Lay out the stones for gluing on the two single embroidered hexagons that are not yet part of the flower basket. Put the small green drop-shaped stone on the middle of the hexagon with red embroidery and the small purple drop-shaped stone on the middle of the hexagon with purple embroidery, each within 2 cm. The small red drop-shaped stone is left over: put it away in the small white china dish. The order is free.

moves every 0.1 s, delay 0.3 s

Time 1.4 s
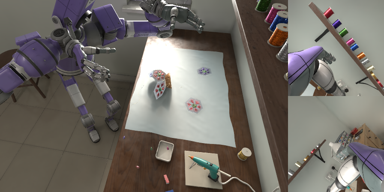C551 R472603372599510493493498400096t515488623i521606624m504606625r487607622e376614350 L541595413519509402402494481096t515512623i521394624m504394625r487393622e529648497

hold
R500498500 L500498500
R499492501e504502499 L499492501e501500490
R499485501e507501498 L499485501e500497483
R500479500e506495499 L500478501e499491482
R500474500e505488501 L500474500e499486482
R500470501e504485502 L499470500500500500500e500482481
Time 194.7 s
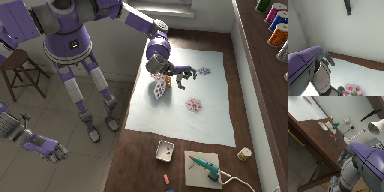C551 R416679317514595472598482488026t516518606i516575608m507543574r490540566e325634373 L557672411546586478425524438041t515492618i515414618m507457574r490460566e519642480

done
